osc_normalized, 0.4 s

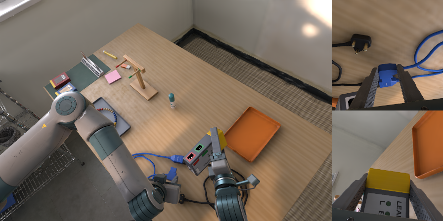R 758 -154 866, 77 57 -29, -6 -39 -92, 82. L 542 -80 814, 43 19 -88, -42 91 -2, 41. Camera 451 -275 1588, 35 42 -84, 60 -79 -14

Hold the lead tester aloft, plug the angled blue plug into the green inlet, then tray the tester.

[0.000, 0.000, 0.000, 0.000, 0.000, 0.000, -0.13, 0.064, 0.061, 0.246, -0.320, 0.246, 0.123, 0.52]
